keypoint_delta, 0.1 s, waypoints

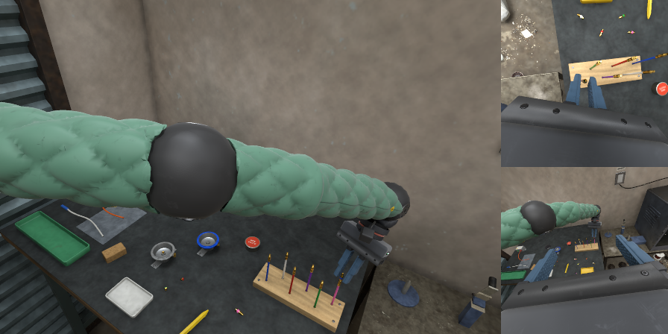R -15 167 33, 44 34 83, 89 -5 -45, 110. L 259 585 443, -38 87 -32, -64 0 77, 15. Camera 727, 3 54 84, 100 -6 0

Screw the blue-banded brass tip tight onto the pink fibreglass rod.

R499500498500499500500499500 L459498521565499434589499479
